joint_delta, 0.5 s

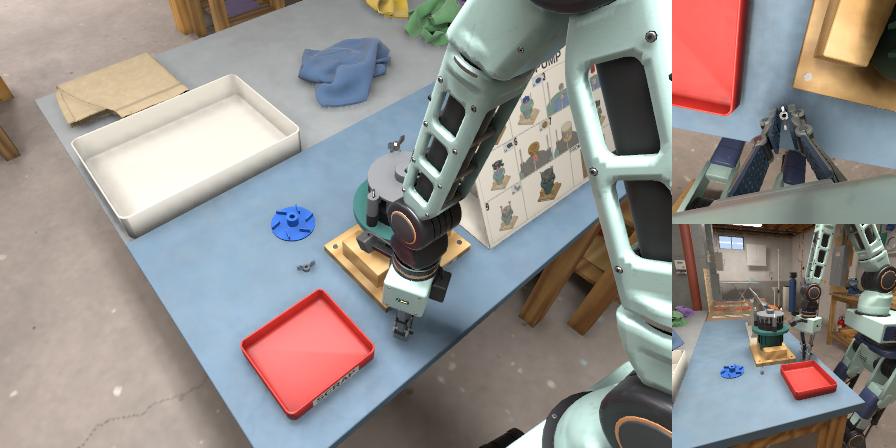R joints -5 31 0 139 -1 10 -31, 340 27 22, 0 0 -100, 60 -80 0, 13. Torso joints 396. Base. Camera 65 292 724, 57 -30 -76, -50 -87 -3

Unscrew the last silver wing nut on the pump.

R500492500502500506500513
